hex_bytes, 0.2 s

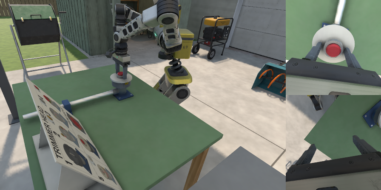R -129 323 1165, 0 100 0, 7 0 -100, 110. L -99 423 906, 0 100 -1, -59 0 81, 68. Base. Camera 553, 3 52 85, 100 -6 0

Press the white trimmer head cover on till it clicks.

800800800800800800000800800800800800800620800800800
